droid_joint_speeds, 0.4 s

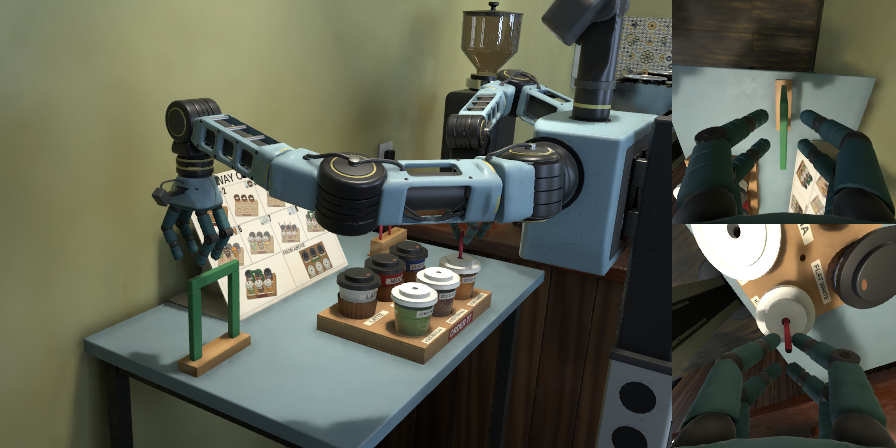R joints 106 32 -100 132 -76 89 -54, 282 -91 171, -6 -16 -98, 89 -46 2, 11, tips 18 -11 132, 19 16 132, -19 10 131, -19 -10 131. L joints 86 54 -70 63 -100 103 10, 554 435 215, 0 0 -100, 100 5 0, 32, tips 19 25 131, 19 -24 131, -19 -23 131, -19 24 131. Torso joints 705. Base. Camera -223 1230 612, 51 -81 -30, -84 -54 4

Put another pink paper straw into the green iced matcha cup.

[0.11, 0.27, 0.05, -0.18, 0.09, 0.13, 0.11, 0.79, 0.000, -0.006, -0.001, 0.000, -0.004, -0.002, 0.000, 0.008, 0.000, 0.000, -0.008, 0.000, -0.04, -0.04, 0.00, 0.15, 0.01, -0.01, 0.19, 0.77, 0.000, -0.001, 0.002, 0.000, 0.000, 0.002, 0.000, 0.000, 0.002, 0.000, 0.000, 0.002, 0.000, 0.000, 0.000, 0.000]
